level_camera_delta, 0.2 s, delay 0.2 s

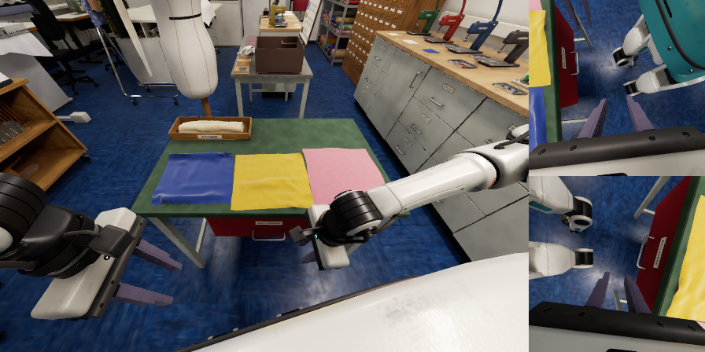R 111 517 167, -15 99 8, -10 -9 99, 35. L -185 391 70, 27 96 -4, 5 -5 -100, 46. Base. Head -14 49. Camera 1290, 0 75 66, 100 0 0

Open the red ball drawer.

R474551517525508495497 L500501500500500500500 B500500500 E500500
